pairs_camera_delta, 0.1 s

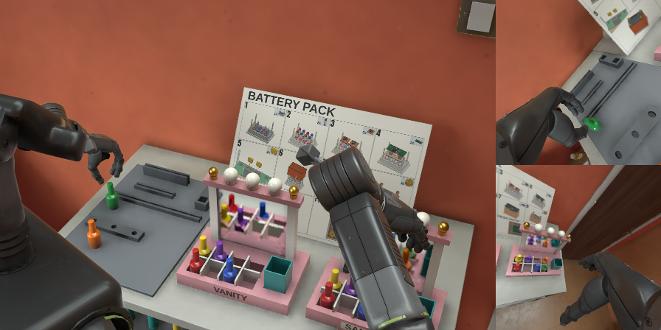R 206 137 985, 1 81 59, 85 -32 43, 96, tips 15 -12 123, 21 106 124, 4 106 125, -13 107 122, -28 104 102. L -344 25 1534, 1 80 59, -66 45 -60, 27, tips 15 -26 124, 23 -67 125, 6 -68 125, -10 -40 66, -21 -40 59. Camera 1039, -1 -80 -59

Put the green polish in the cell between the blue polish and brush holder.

R: position x=+0 y=+0 z=+0 rotation rx=+0.0 ry=+0.0 rz=+0.0 | L: position x=+0 y=+7 z=+6 thumb thumb_x=+0 thumb_y=+0 thumb_z=+0 index index_x=+0 index_y=+0 index_z=+0 middle middle_x=+0 middle_y=+0 middle_z=+0 little little_x=+0 little_y=+0 little_z=+0
